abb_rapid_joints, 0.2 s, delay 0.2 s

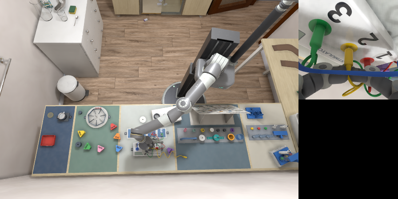R joints 24 100 -72 34 77 108 113, 705 -345 857, 30 49 -82, -86 52 0, 0, tips 0 -11 154, 30 95 176, 0 6 156, -30 102 173. Torso joints 899. Base. Camera 765 -397 2279, -33 -3 -94, -18 98 3
MoveAbsJ [23.6,100.4,-71.9,34.1,77.1,108.0,113.4], vmax, fine, tool0;
g_MoveTo 0.0;
Set_thumb [0.0,-10.5,154.0];
Set_index [30.3,95.3,176.1];
Set_middle [0.0,6.4,155.6];
Set_ring [-30.3,101.8,173.4];
Set_torso [898.8];
Set_base [0.0,0.0,0.0];

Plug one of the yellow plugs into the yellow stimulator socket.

MoveAbsJ [23.2,100.3,-71.5,35.0,76.8,108.0,112.8], vmax, fine, tool0;
g_MoveTo 22.5;
Set_thumb [0.0,-24.1,158.3];
Set_index [30.3,123.5,158.0];
Set_middle [0.0,23.2,160.3];
Set_ring [-30.3,123.7,157.9];
